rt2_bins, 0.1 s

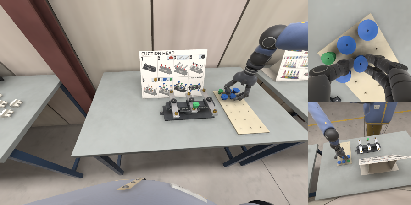R 732 -423 41, 0 -1 -100, -43 -90 1, 20, tips 0 -22 175, 15 21 177, -15 21 177. Base. Camera 133 5 577, 65 11 -76, 16 -99 -1

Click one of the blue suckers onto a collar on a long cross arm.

0 128 128 131 128 128 128 248 128 128 128 128 128 128 128 128 128 128 128 128
